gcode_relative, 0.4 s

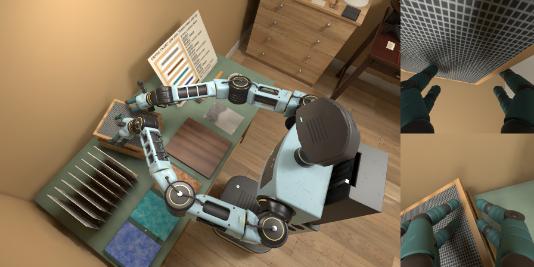R 773 -31 959, 78 13 -62, -15 -91 -38, 24, tips 18 -20 131, 19 20 131, -19 23 131, -19 -20 131. L 751 119 962, 73 12 -67, -29 95 -14, 91, tips 18 54 131, 19 -53 131, -19 -53 131, -19 53 131. Base. Camera 254 384 1853, 17 -42 -89, -89 -45 4

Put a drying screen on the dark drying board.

T1 G91 G1 X-0.7 Y0.4 Z0.8 A0.0 B0.0 C0.0 S24.1
T1 M100 (middle) 0.0 -2.3 -0.3
T2 G91 G1 X0.0 Y0.0 Z0.0 A0.0 B0.0 C0.0 S75.9
T2 M100 (thumb) 0.9 -2.0 0.3
